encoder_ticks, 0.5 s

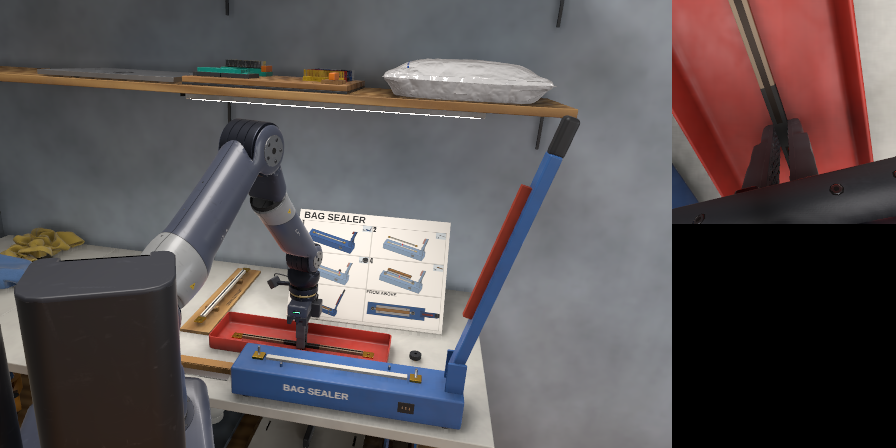R joints 46 57 83 0 40 73, 393 -347 18, -1 1 -100, 88 -48 -1, 11. Torso joints 542. Base. Camera -655 -75 685, 90 -30 -32, -30 -95 5
2572,2700,2991,2045,2508,2874,11,542,0,0,2048

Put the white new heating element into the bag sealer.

2572,2701,2990,2045,2508,2874,44,542,0,0,2048
